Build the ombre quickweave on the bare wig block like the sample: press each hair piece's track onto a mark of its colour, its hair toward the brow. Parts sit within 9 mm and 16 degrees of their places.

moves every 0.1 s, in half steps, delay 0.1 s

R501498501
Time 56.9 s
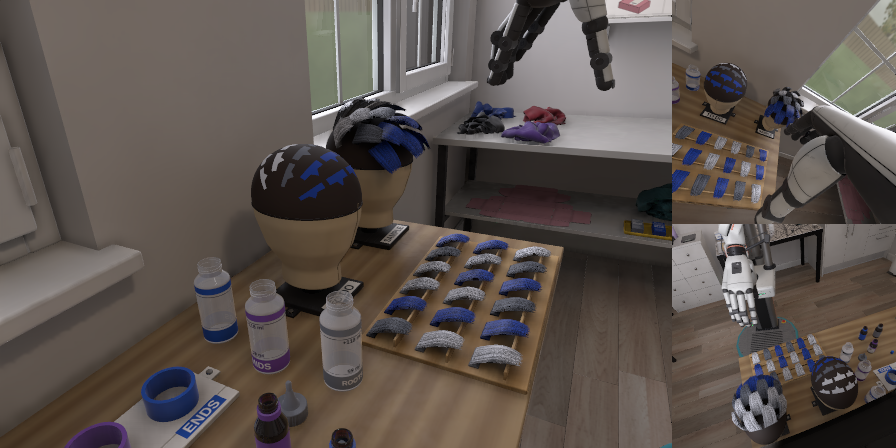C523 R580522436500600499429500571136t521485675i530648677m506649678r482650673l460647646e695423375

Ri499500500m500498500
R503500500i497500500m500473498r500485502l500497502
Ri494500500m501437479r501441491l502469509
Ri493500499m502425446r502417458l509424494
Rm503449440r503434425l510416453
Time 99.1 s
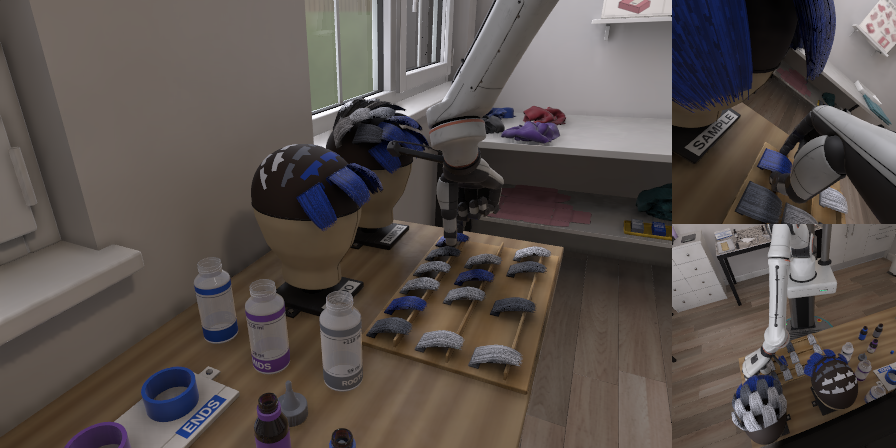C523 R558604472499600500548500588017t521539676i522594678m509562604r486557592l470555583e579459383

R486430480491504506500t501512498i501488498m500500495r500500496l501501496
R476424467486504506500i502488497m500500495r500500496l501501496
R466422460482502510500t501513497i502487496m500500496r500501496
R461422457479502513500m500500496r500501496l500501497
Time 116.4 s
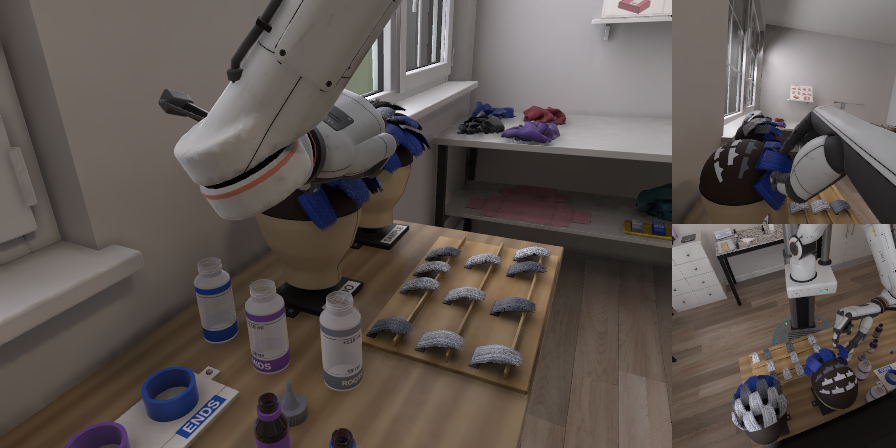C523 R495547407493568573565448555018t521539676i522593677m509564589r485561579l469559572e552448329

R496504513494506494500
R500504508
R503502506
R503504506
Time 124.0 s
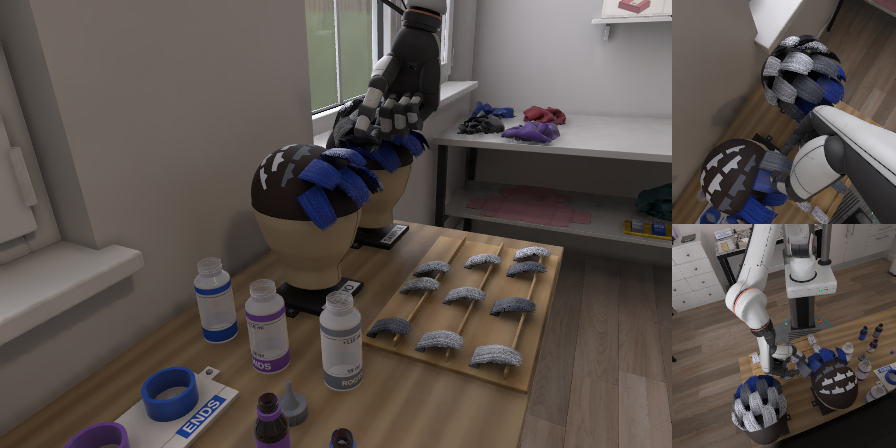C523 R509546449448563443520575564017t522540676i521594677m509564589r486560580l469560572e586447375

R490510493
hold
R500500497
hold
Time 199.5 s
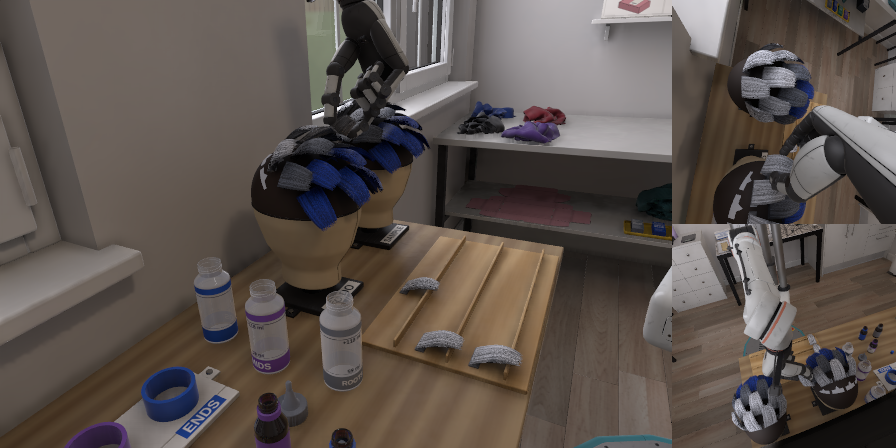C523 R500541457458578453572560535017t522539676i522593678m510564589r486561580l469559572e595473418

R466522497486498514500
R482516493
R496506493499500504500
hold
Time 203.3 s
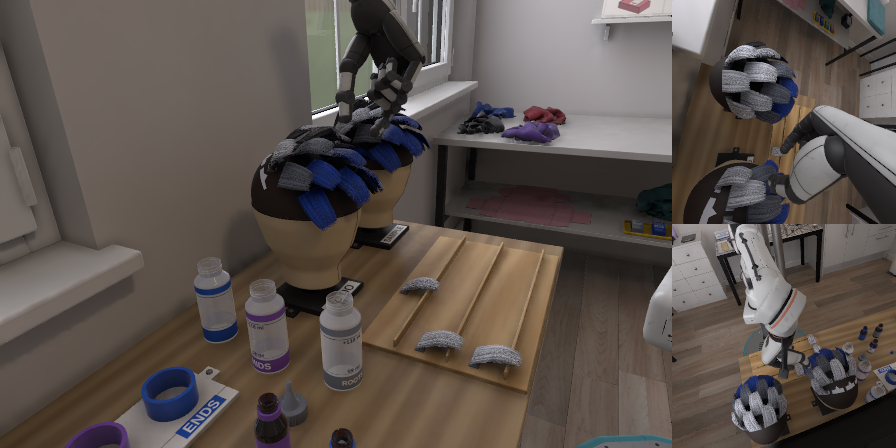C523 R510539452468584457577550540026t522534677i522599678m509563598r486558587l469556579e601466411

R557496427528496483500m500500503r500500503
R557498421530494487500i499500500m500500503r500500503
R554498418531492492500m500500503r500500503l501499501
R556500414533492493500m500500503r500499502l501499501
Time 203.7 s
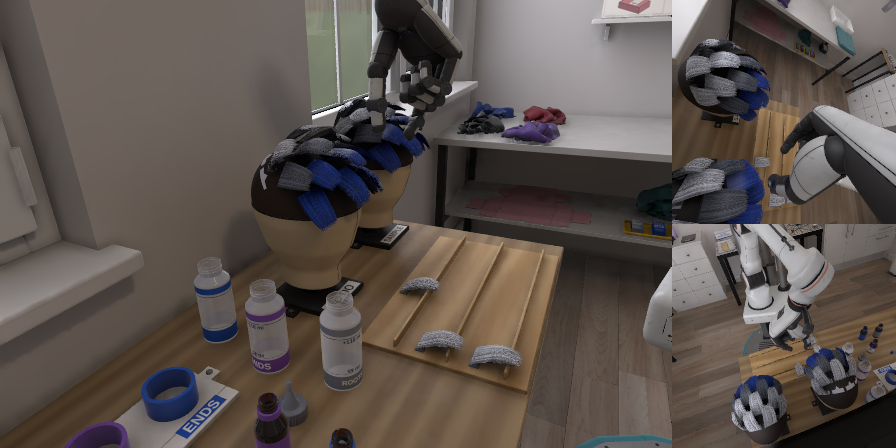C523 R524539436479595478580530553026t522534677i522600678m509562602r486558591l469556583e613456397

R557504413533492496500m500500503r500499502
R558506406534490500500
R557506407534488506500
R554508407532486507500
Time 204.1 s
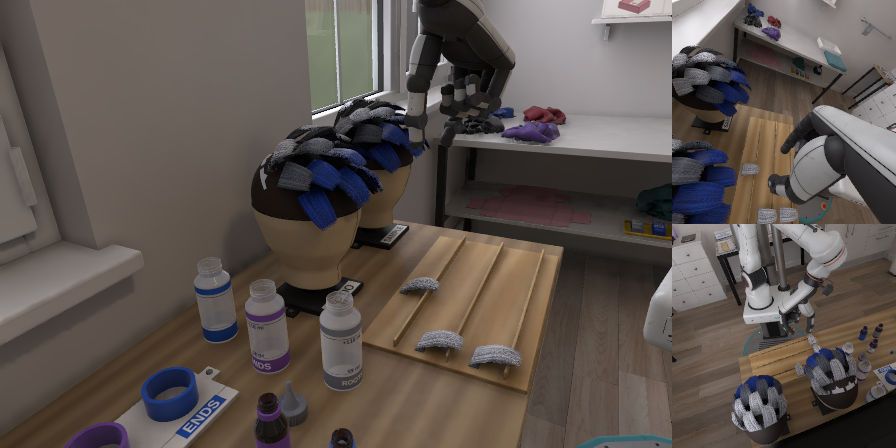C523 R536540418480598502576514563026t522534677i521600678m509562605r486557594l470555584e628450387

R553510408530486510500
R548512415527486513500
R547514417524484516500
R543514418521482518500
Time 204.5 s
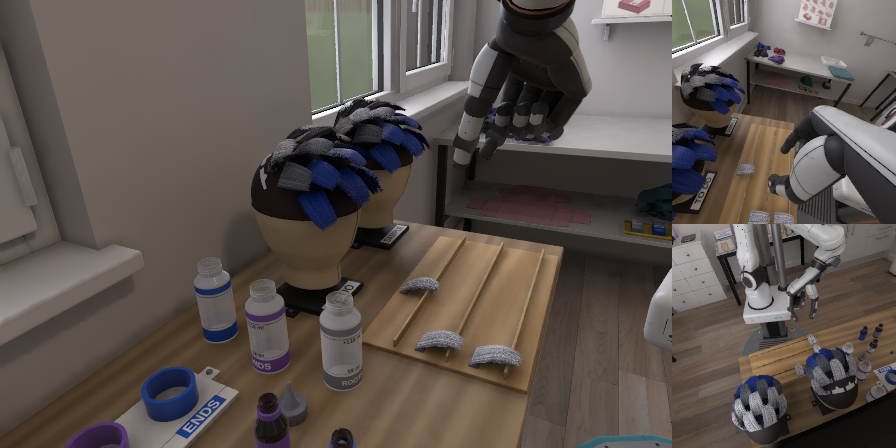C523 R547541399470592524568503573026t522534677i521600678m509562605r486557594l470555584e641447383

R537514421518482518500
R533516420517480520500
R523518424515480521500
R500516452510484518500
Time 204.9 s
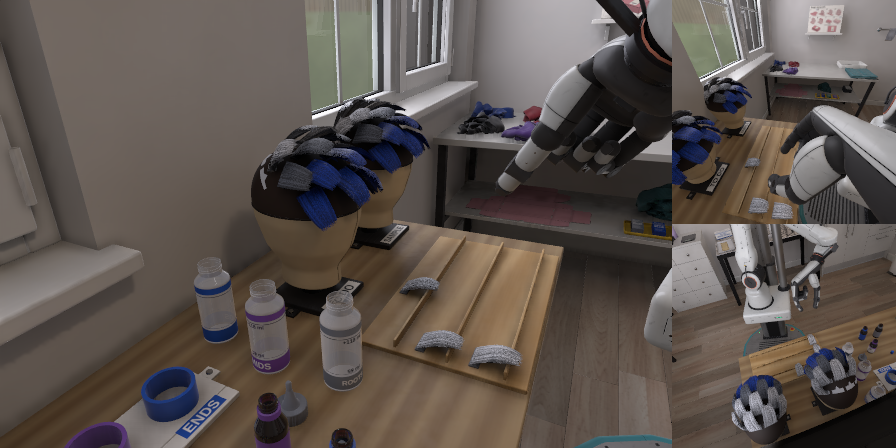C523 R554544382452581533556500583026t522534677i521600678m509562605r486557594l470555584e645447383

R482512479506486514500
R483506497503492506500
R494500500
hold
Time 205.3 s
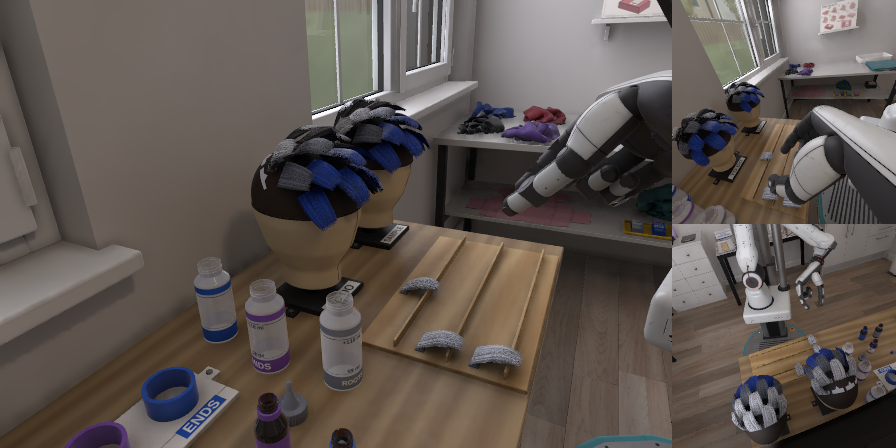C523 R552546375440573533548500588026t522534677i521600678m509562605r486557594l470555584e643447381

hold
hold
hold
R500500503
R499500504
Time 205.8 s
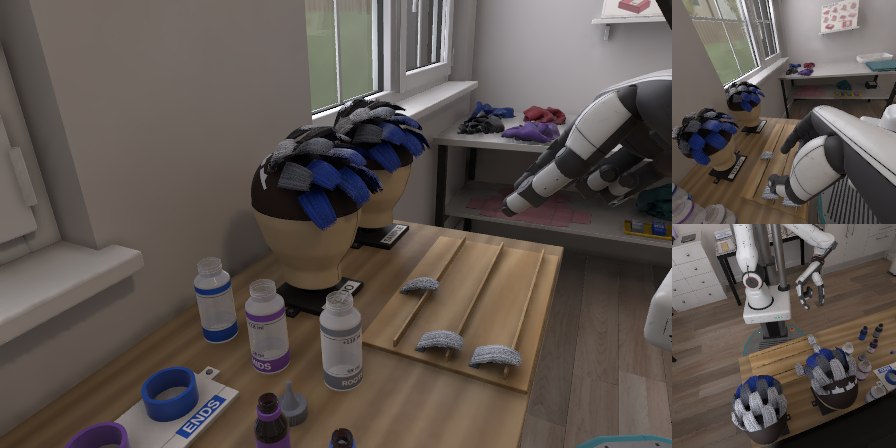C523 R552546375440573533548500588026t522534677i521600678m509562605r486557594l470555584e643447381

hold
hold
hold
R503502503
R503510503e501510501
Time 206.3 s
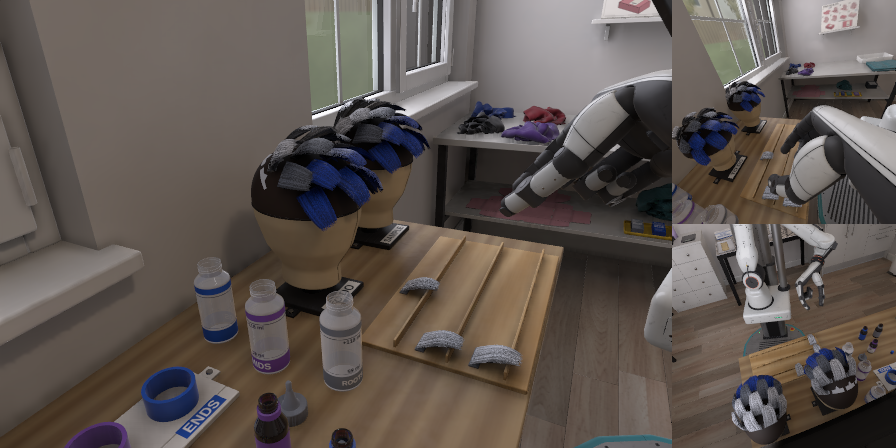C523 R551546375440573533548500588026t522534677i521600678m509562605r486557594l470555584e643447381

R501520501e501522501
R500530503e501534501
R500538503e501540501
R501548501e499544499
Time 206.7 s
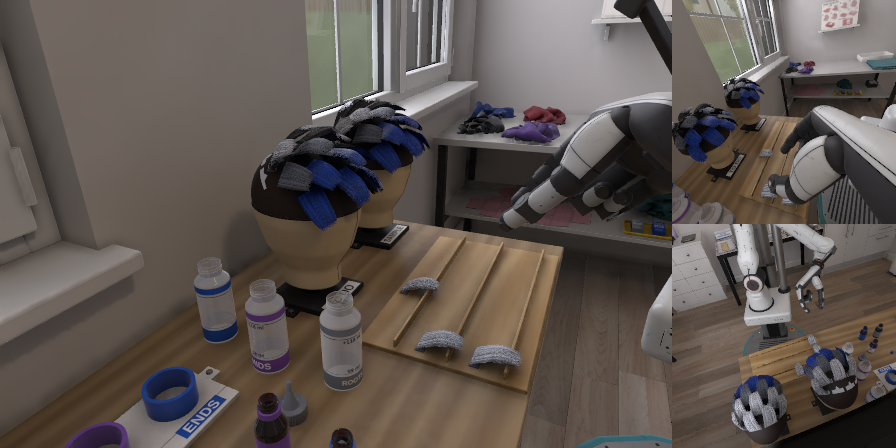C523 R551552375440573533548500588026t522534677i521600678m509562605r486557594l470555584e643452381

R501552501e496544496
R501548501e497542497
R501544501e500542500
R501540501e501542501
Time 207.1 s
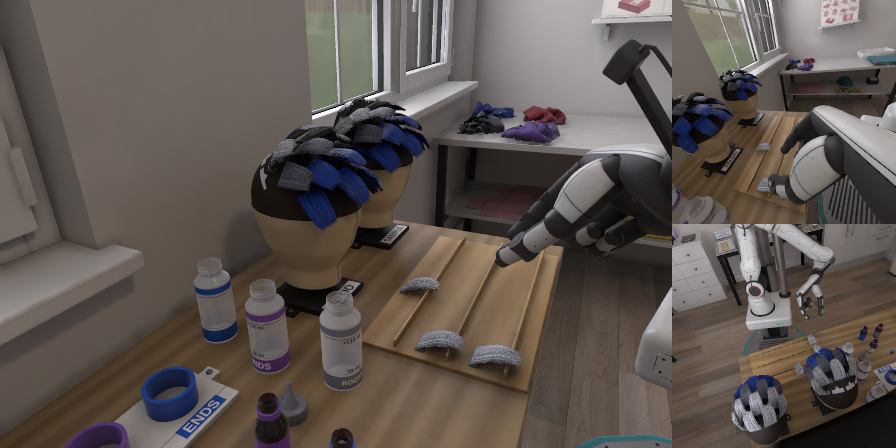C523 R551563375440573533548500588026t522534677i521600678m509562605r486557594l470555584e642461380

R501542501e501542501
R501542501e501542501
R501542501e501542501
R501540501e501542501
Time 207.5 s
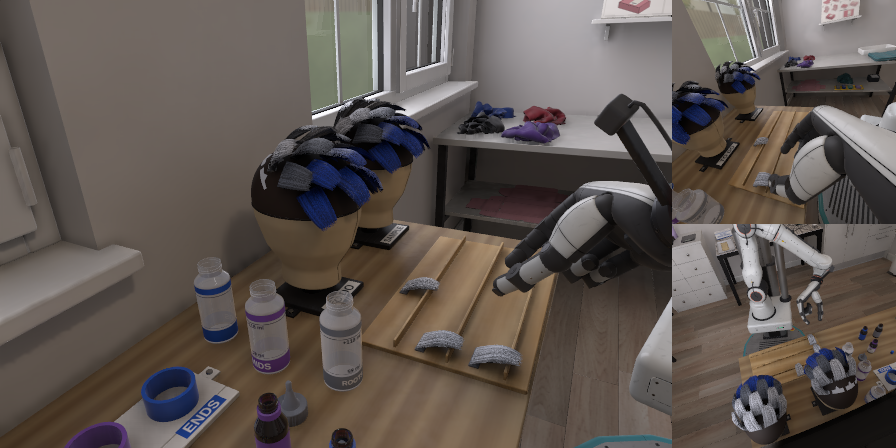C523 R551573375440573533548500588026t522534677i521600678m509562605r486557594l470555584e642471380

R500540500e501542501
R499540501e501542501
R500542503e501542501
R501542501e501542501
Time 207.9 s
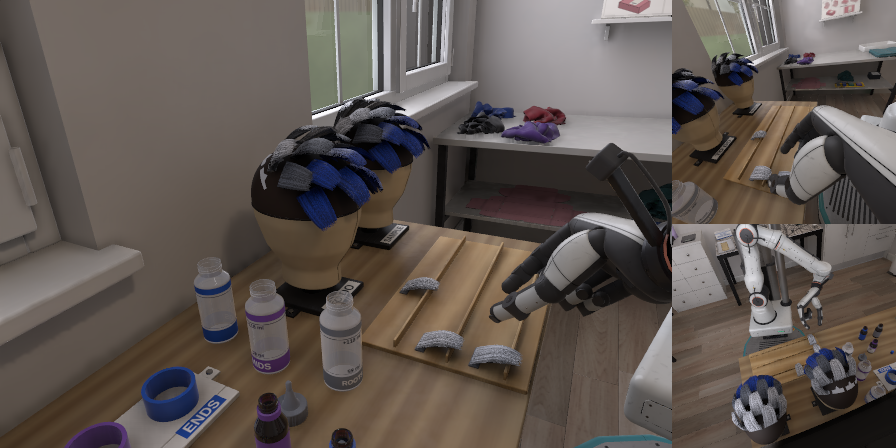C523 R551582375440573533548500588026t522534677i521600678m509562605r486557594l470555584e642480380

R501542501e501542501
R501540501e501540501
R501540501e501540501
R501536501e503542503
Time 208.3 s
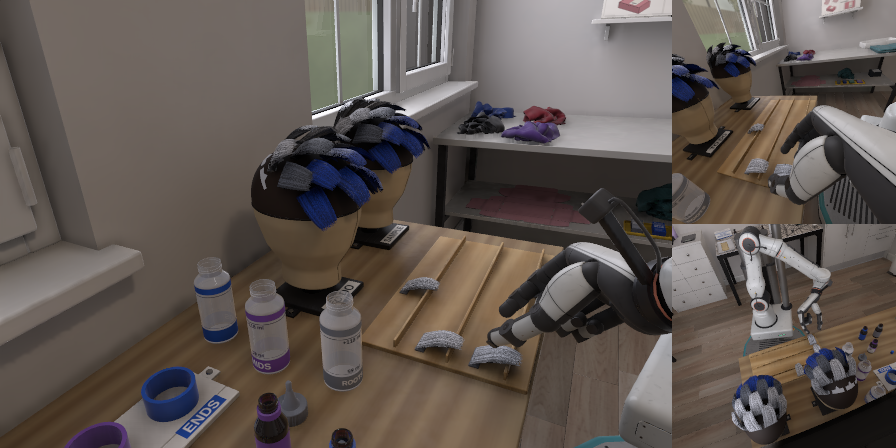C523 R551591375440573533548500588026t522534677i521600678m509562605r486557594l470555584e642490380

R501526501e507540507
R501516501e506526506
Re501508501
hold
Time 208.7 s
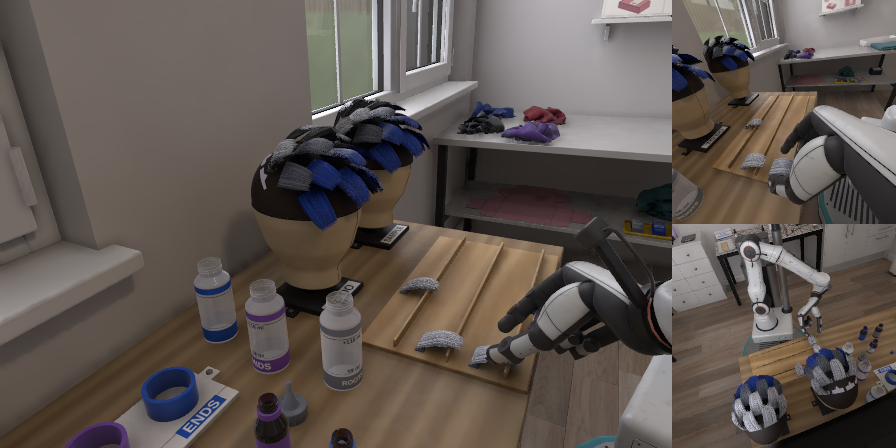C523 R551596375440573533548500588026t522534677i521600678m509562605r486557594l470555584e643498381

hold
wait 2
R500500500
R500498500499500501500
R500498500
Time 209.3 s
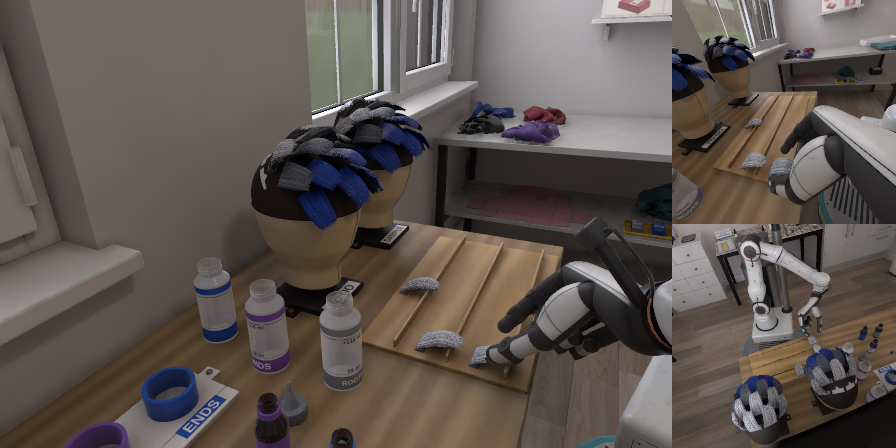C523 R551596375440573533548500588026t522534677i521600678m509562605r486557594l470555584e643498381

hold
hold
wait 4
R506516511503500500500
R510532518503502500500
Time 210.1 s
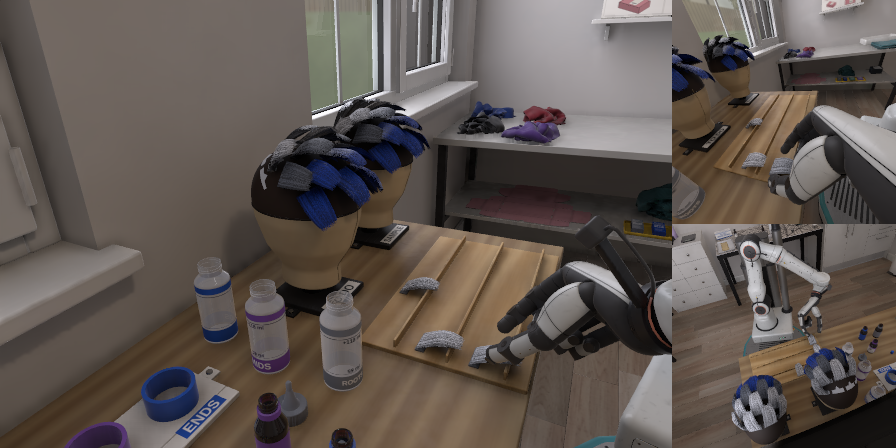C523 R551596375440573532548501588026t522534677i521600678m509562605r486557594l470555584e643498381

R507538516
R504536507t499503500i500497500
R503524503t499506500i500495500
R501512501500500500500t500505500i500495500
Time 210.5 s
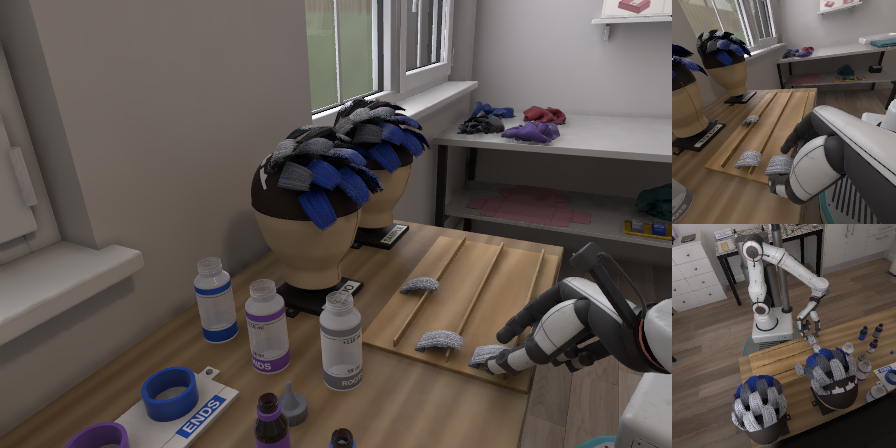C523 R552604378440572534549499587025t521534677i521600678m509562605r486557594l470555584e640498378

Rt500505500i500494500
Rt500504500i500494500
Rt500503499i500496499r500500499
R501494501t501508498i501492498m500500496r500500497l500501497
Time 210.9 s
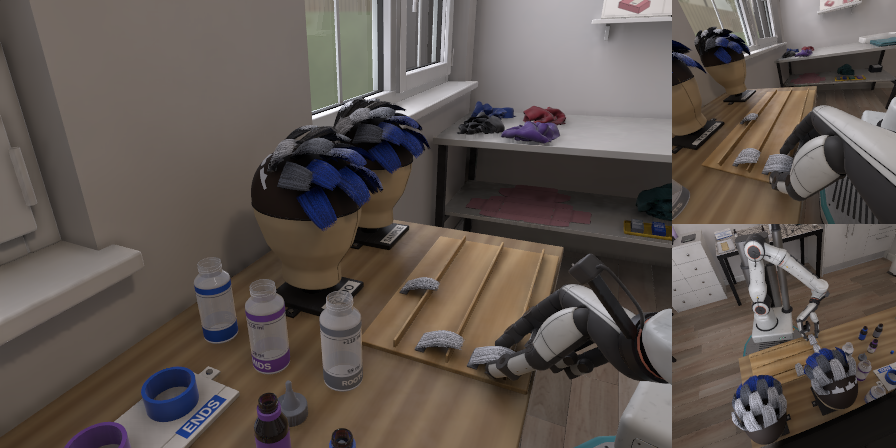C523 R553605378440572534549499587017t521539677i521595679m509562605r486557594l470555584e639498378

R501468501t501513496i502487496r500500496l501500496
R501440501t501514496m500500495r500500496l501501496
R501432501t501515497i502486497m500500495r500500496l501501496
R501440501r500500496l501501496
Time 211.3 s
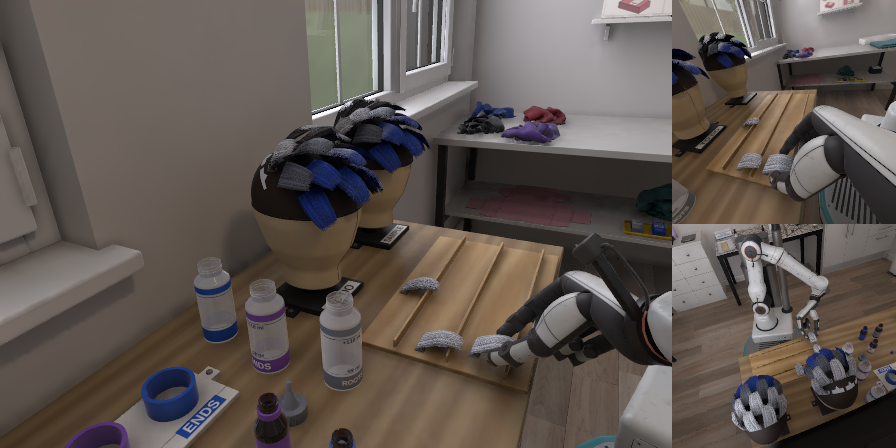C523 R553599378440573534548500588016t521540676i522593678m509562601r486557590l470556581e643498381

R500464503m500500496r500501496l500501497
R500486503m500500496r500501496l500501497
hold
Rt501513496m500500496r499501496l500501497
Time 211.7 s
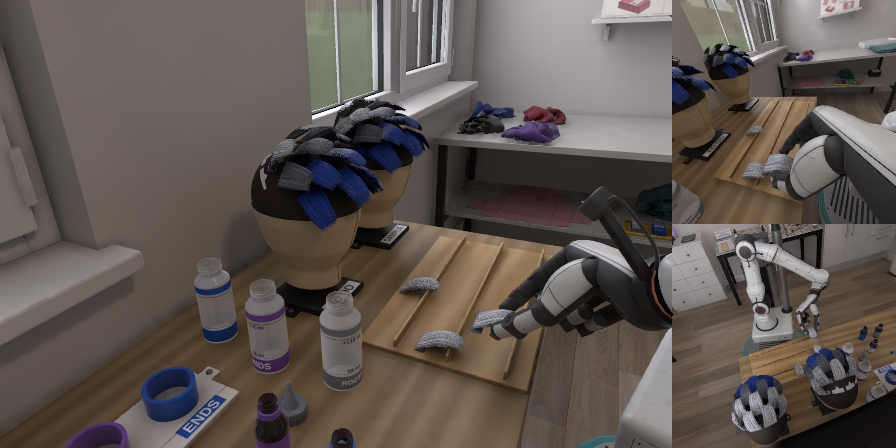C523 R553590378440573533548500588016t521541677i522594678m509562595r486558584l470557576e647497384

hold
R501496501m500501496r499502498l500501498
R501486501e499486499
R501476501m500501498r500502499l500501499e499472499
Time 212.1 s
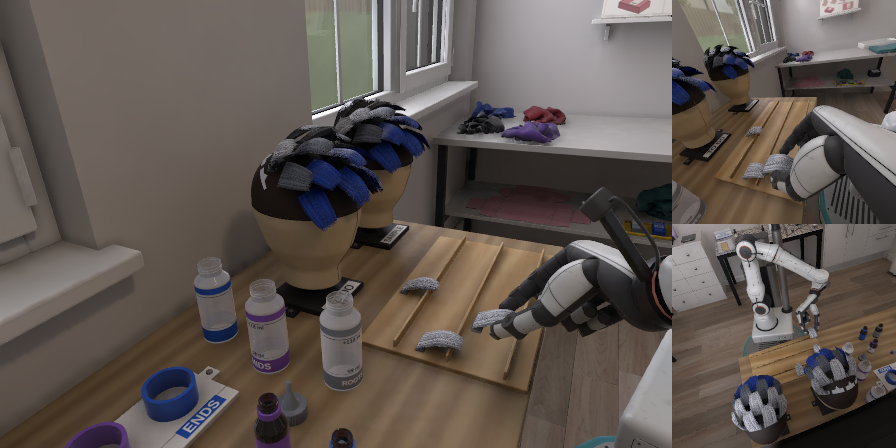C523 R553590378440573534549499587016t521541676i522594678m510563591r486559581l469559573e647497384

R501468501e497464497
R501462501e499460499
R501452501e501458501
R501446501e504458504
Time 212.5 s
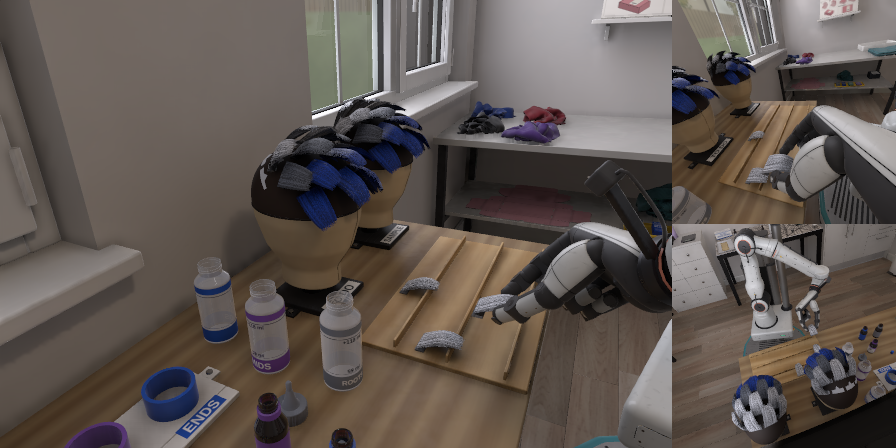C523 R553584378440572534549499587016t521541676i522594678m510564589r486560580l469560572e647490384

R501450501e503458503
R499454501e500458500
R500456503e499458499
R501456501e500458500
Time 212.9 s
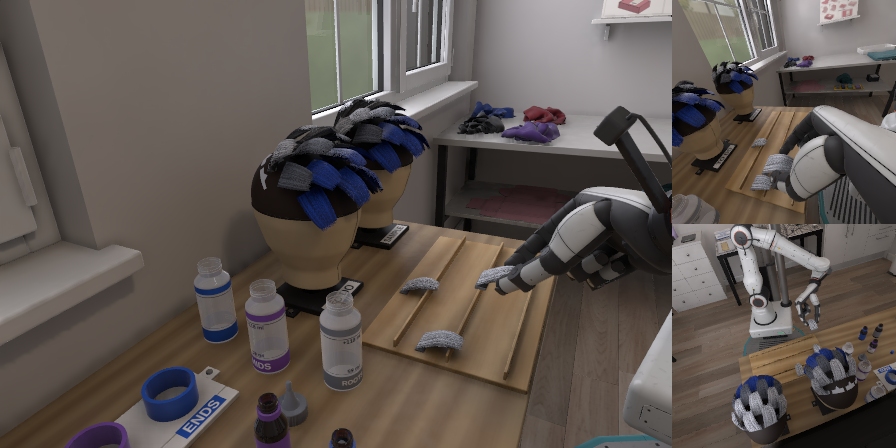C523 R552572378440573534548499587016t521541676i522594678m510564589r486560580l469560572e648481385

R501460501e499460499
R501462501e499460499
R501460501e499460499
R501460501e500460500
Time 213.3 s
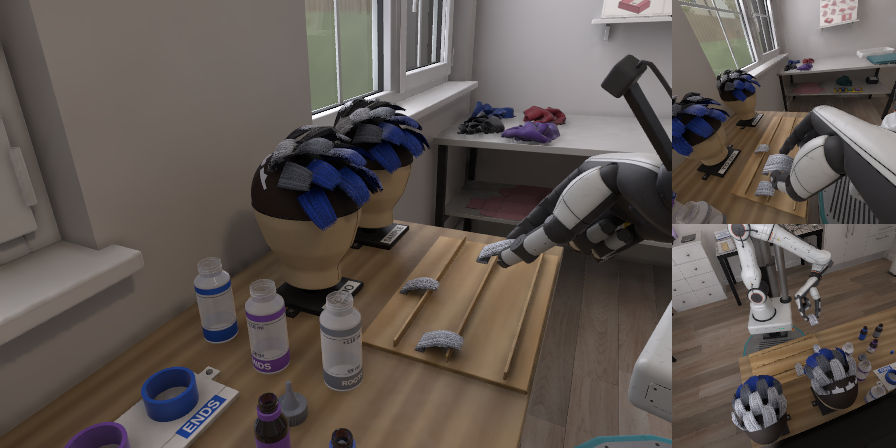C523 R552563378440573534549499587016t521541676i522594678m510564589r486560580l469560572e647472384

R501458501e500460500
R501460501e500460500
R500460503e500460500
R500460503e500460500
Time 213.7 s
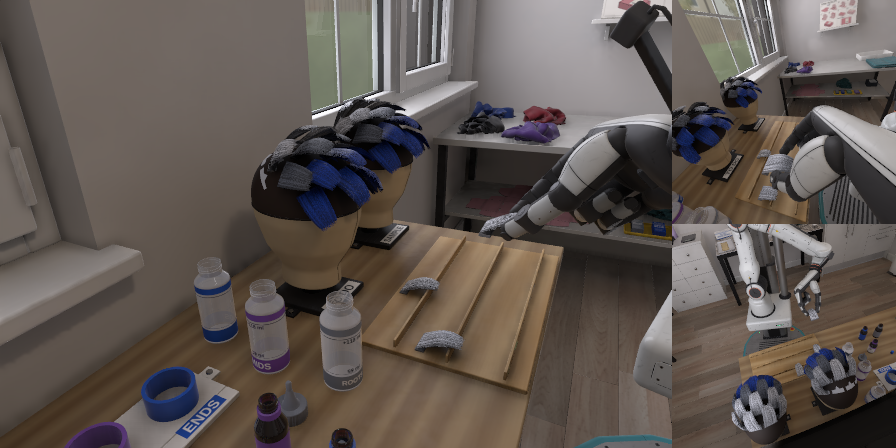C523 R553555377440573534549499587016t521541676i522594678m510564589r486560580l469560572e647463384

R503460503e500460500
R501458501e500458500
R501458501e499458499
R501458501e500458500
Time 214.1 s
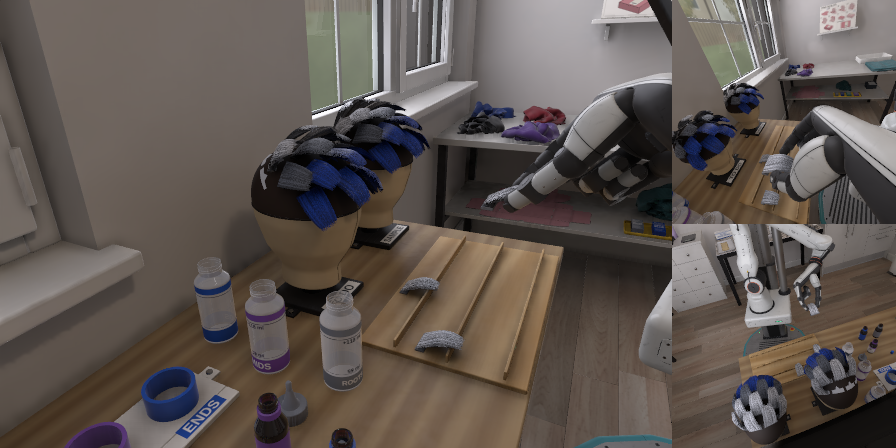C523 R553547378440573534549499587016t521541676i522594678m510564589r486560580l469560572e648454384

R501460501e500460500
R501460501e500460500
R501458501e500460500
R503458503e500460500
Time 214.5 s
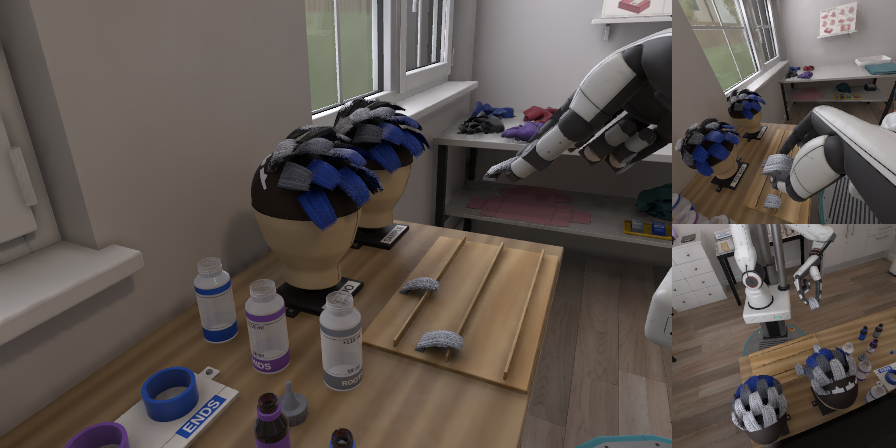C523 R552537378440573534549499587016t521541676i522594678m510564589r486560580l469560572e647445384

R501464504e499460499
R500472503e494460494
R501480501e494470494
R501490501
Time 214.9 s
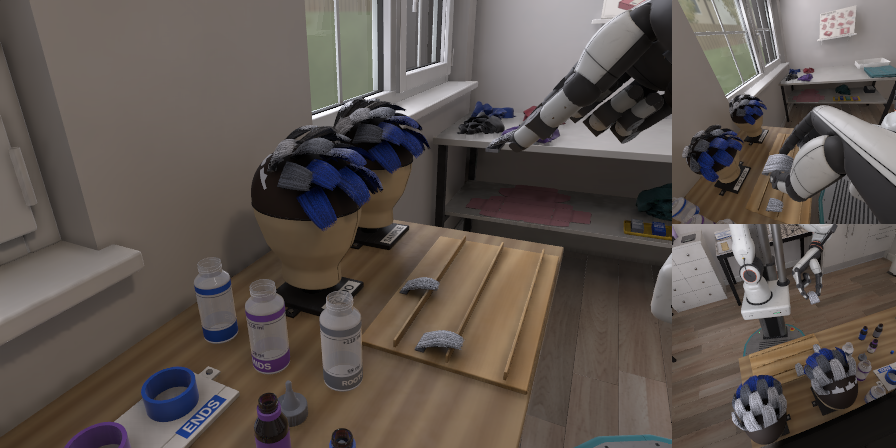C523 R552529378440572534549499587016t521541676i522594678m510564589r486560580l469560572e647436384

Rt502514497i501486496r500501499
hold
hold
hold
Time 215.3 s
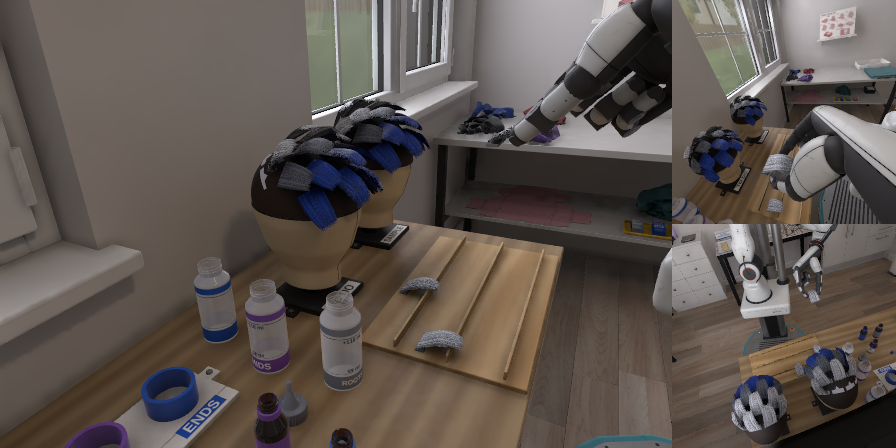C523 R552528378440573534549499587017t521540676i521593678m510564589r486561580l469560572e647435384

R496480513496504493500
R486464525492508486500
R467460544487510482500
R447466561486512480500
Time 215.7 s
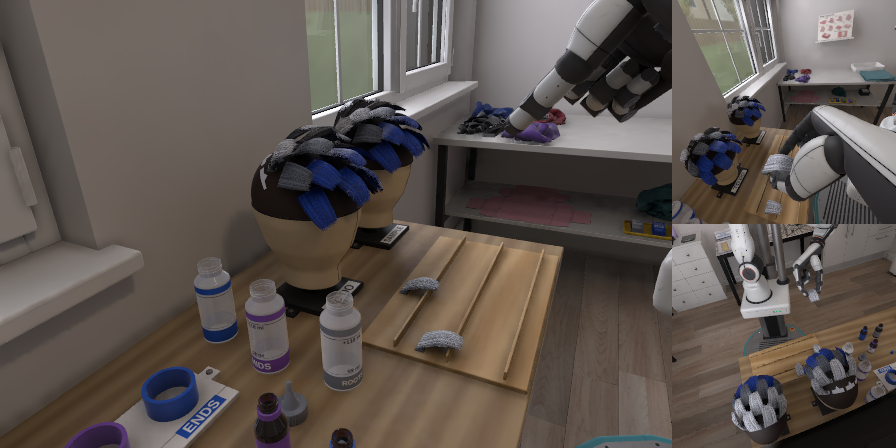C523 R551524380445577533551499586017t522540677i521593678m510564589r486561579l469560572e648435385

R437472570485512479500
R432476576483510480500
R430478577480510483500
R429482579477508486500
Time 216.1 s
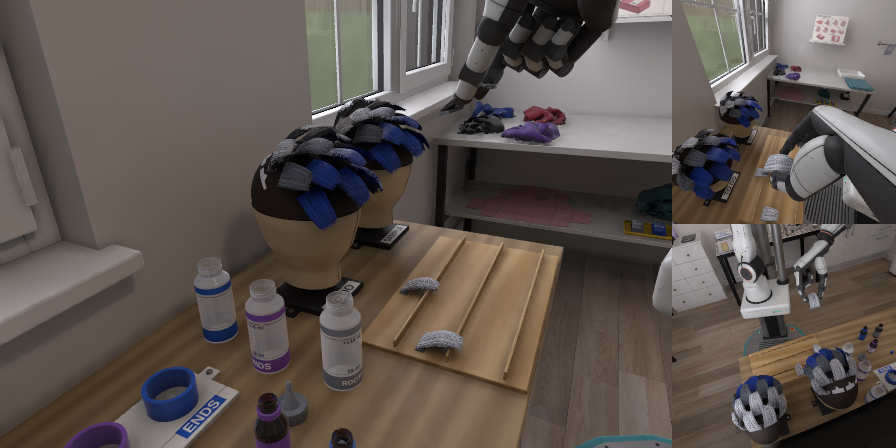C523 R539519394462589526558501581017t522540677i521593678m510564589r486561579l469560572e641435383

R429486579477506489500
R429488579477504491500
R430492577477502494500
R432496576479500498500
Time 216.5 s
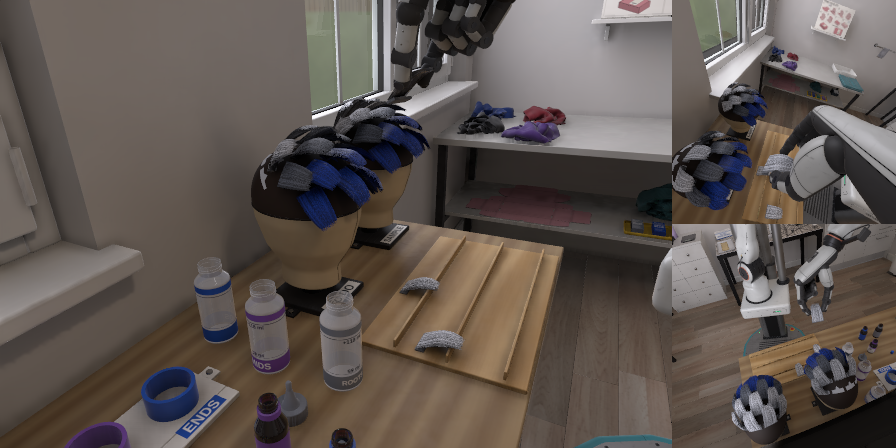C523 R523516410473596511563509577017t522540677i521593678m510564589r486561579l469560572e625438383

R435498573479498501500
R435500570480496503500
R433504572483496506500
R435510568486496506500
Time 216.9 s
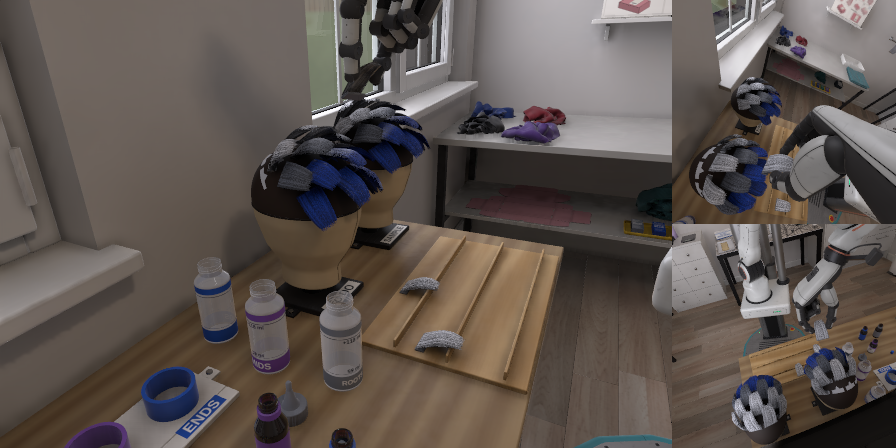C523 R508516425476597494563520575017t522540677i521593678m510564589r486561579l469560572e610444390

R437512562491498506500
R440516556
R443520548
R445526544
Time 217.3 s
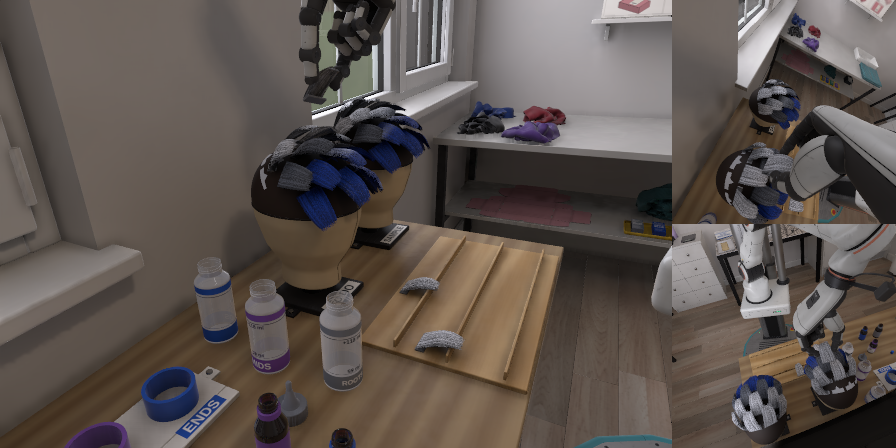C523 R493519439474596486562527574017t522540677i521593678m510564589r486561579l469560572e595454398

R446540539t500514496i502486496
R449554531
R466560511
R484556493
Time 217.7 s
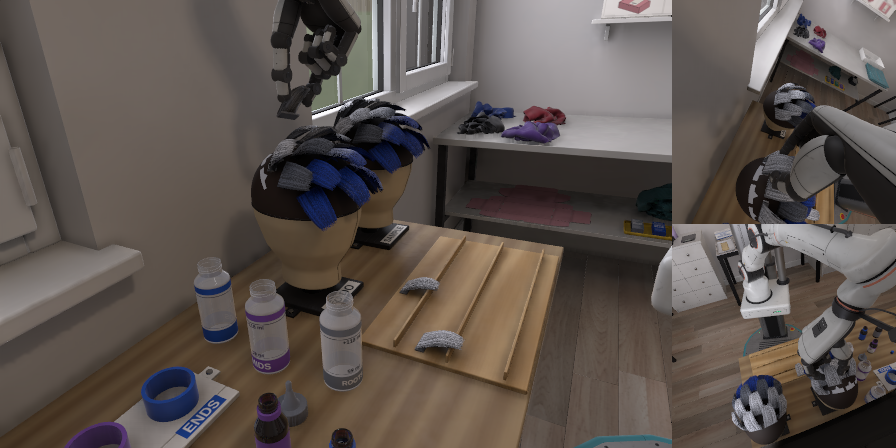C523 R481528448474596486561527574017t521540676i521593678m510564589r486561579l469560572e582468403

R497532489
R501514490
hold
hold
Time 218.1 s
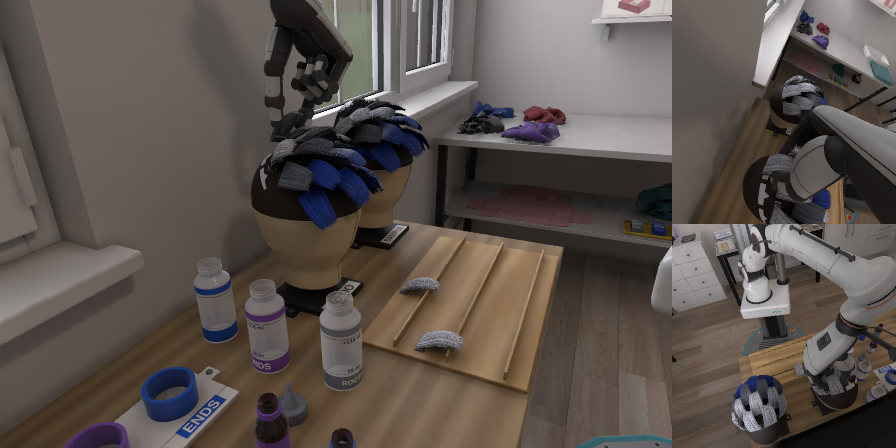C523 R479536447473595487561527574017t521540676i521593678m510564589r486561579l469560572e581469403

hold
hold
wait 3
R506496497
hold
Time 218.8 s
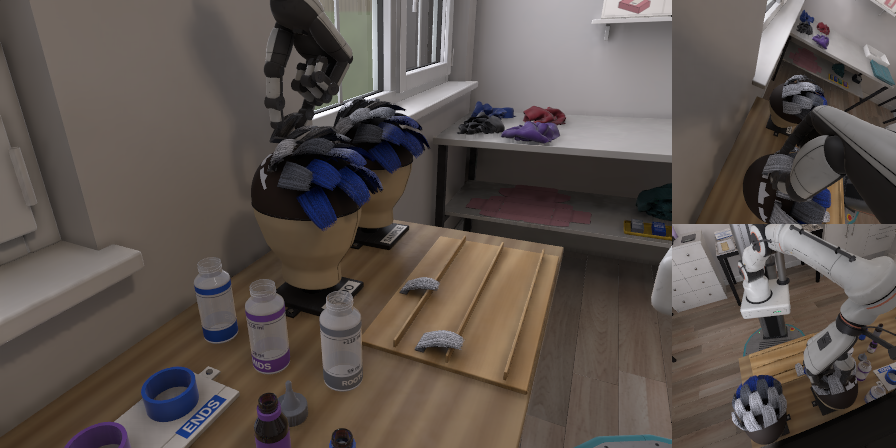C523 R479536446473595487561527574017t521540676i521593678m510564589r486561579l469560572e581469402

hold
hold
R500506497506494494500
R499514493510488490500
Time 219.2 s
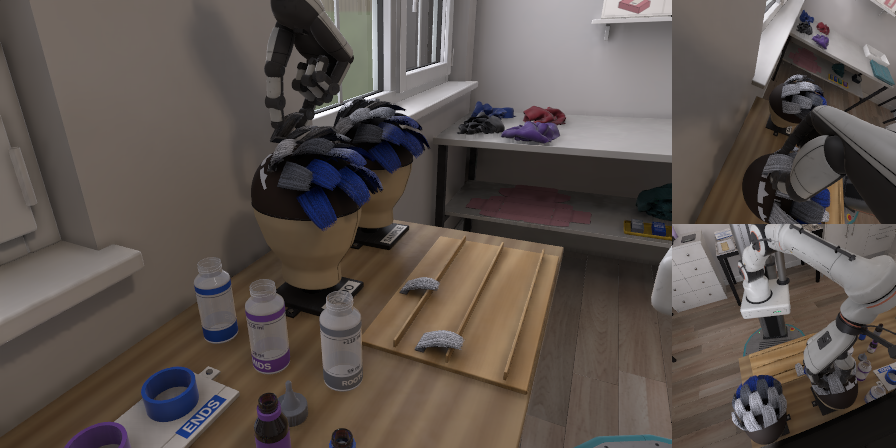C523 R479536446474596487561527575017t521540676i521593678m510564589r486561579l469560572e581468402

R499514490
R503506494501498499500
R506502497
R506502497
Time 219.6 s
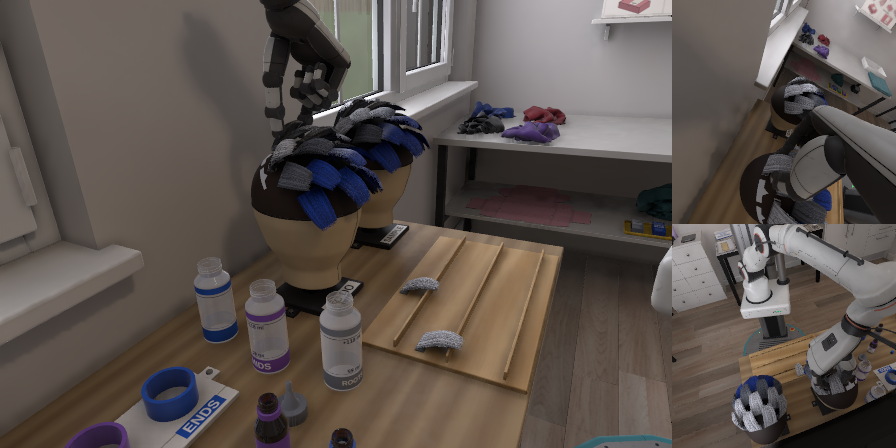C523 R479539445478597490558521579017t521540676i521593678m510564589r486561579l469560572e579470401

R504502496
R506504494
R506502497
hold
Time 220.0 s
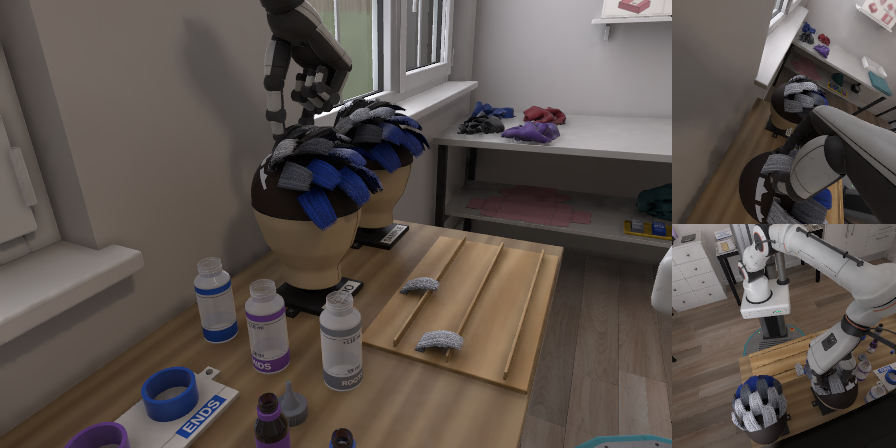C523 R480540444478597490558521579017t521540676i521593678m510564589r486561579l469560572e580469400

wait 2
Rt500507499i501493499
R503498500t500501500i500500501
R501496501t500499500i500501500
R501494504t500499500i500501500
R497484511t500498499i500502499
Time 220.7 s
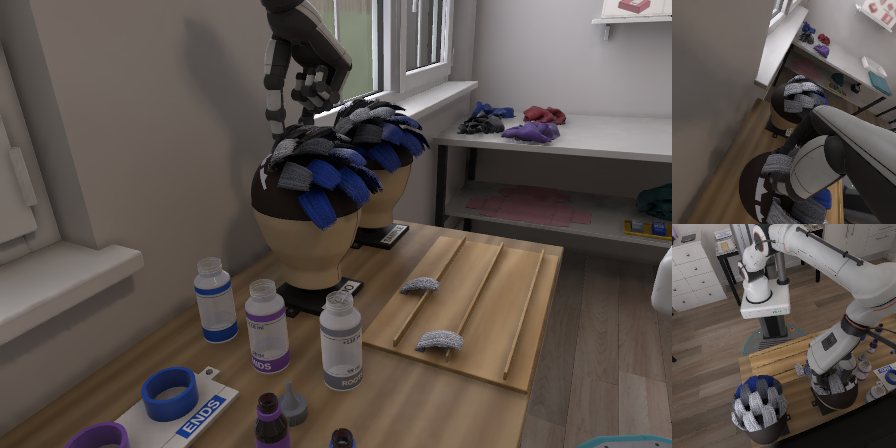C523 R480540444478597490558521579019t521539677i521595679m510564589r486561579l469560572e580469400

R497468514t500499500
R511440503
R530422482500500500500t500497500i500503500m500499506r500498505l501498504
R540426449t501497500m500499508l500498504
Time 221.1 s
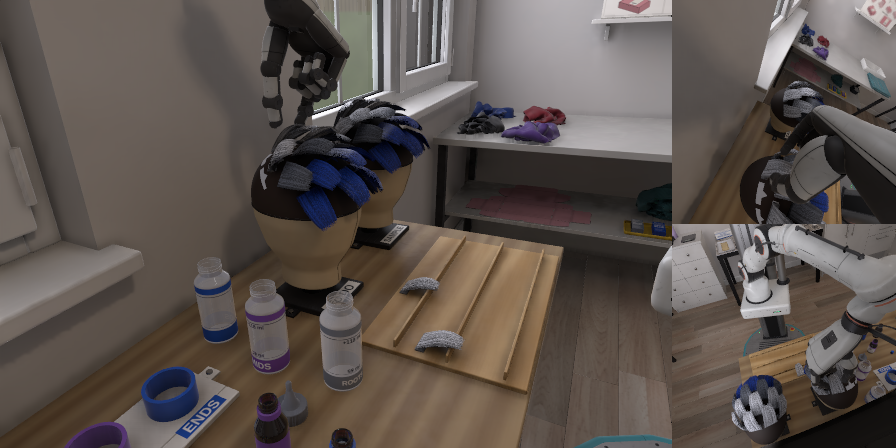C523 R479533446478597489558521578022t520537676i521597678m510564589r486561579l469560572e580470401

R541450422m499500510r500497509l501497508
R536480411503500500500m499499509l500499505
R532500410506498503500t500499500m500499507r499500505l500500504
R524516414511498506500r500500503l501500502
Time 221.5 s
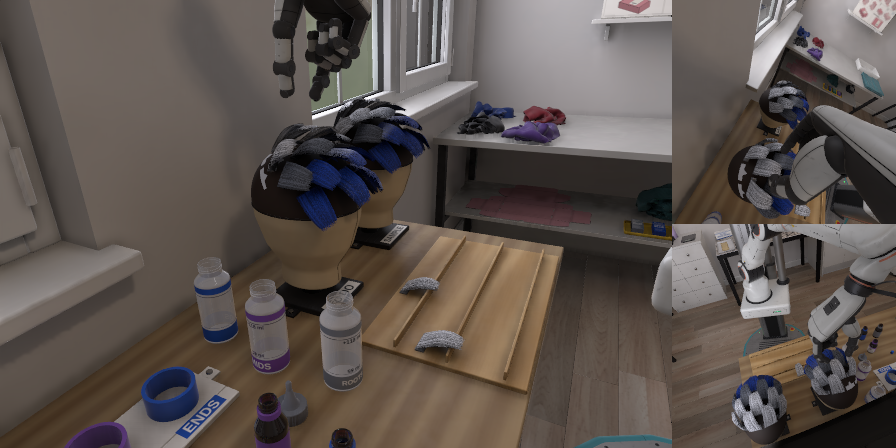C523 R487522432477597491558521579025t521534676i521600678m509562600r486557589l469556580e589458394

R522522414514498509500m500501503r500500503l501500502
R517534407516496510500l501500502
R516542402518496513500r500499502l500500502
R512552401521496513500l500499502
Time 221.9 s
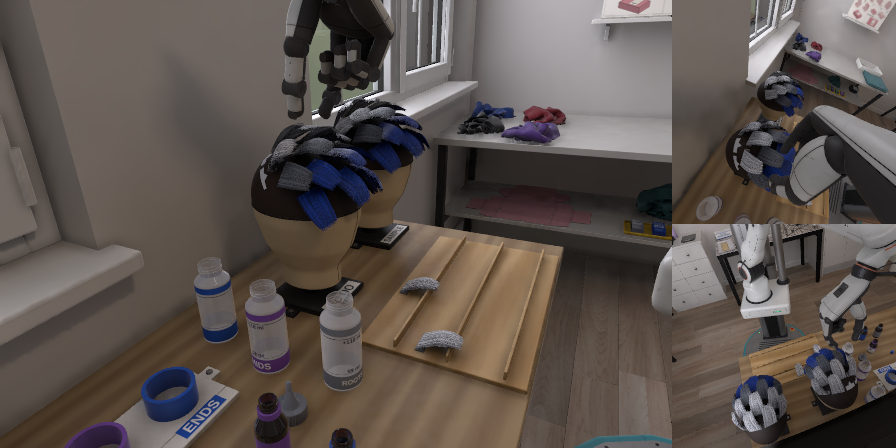C523 R491527413471596500555517582026t521534676i521600678m509562605r486558592l470557583e599450385

R507558405520496511500r500500501
R500566412518496513500l501499501
R493574419518496513500
R482582433518496513500
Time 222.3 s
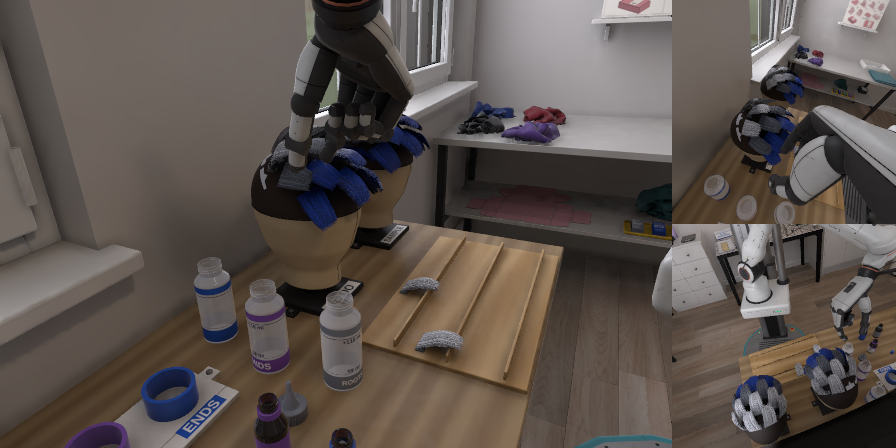C523 R492540393461591514551508585026t521534676i521600678m509562605r486557594l470555585e600450375

R472584452517496514500
R468572476516496513500
R470550496511496509500
R483526506
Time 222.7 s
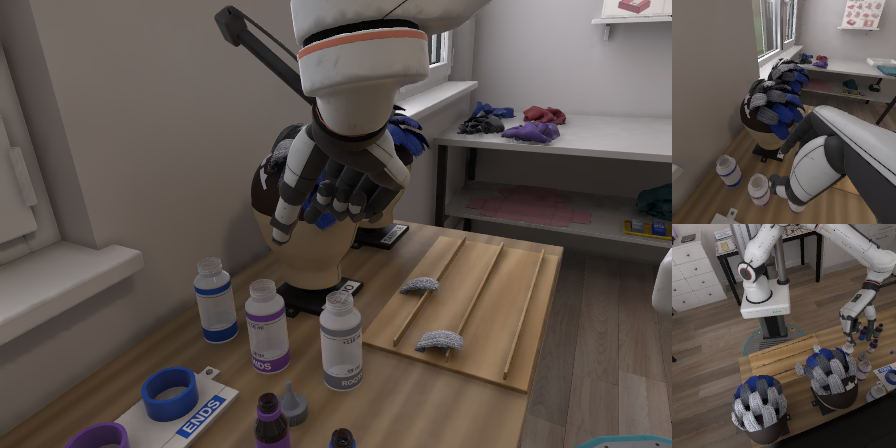C523 R487556382453585525549502587026t521533676i521600678m509562605r486557594l470555585e591459365

R496506504500498503500
hold
hold
hold
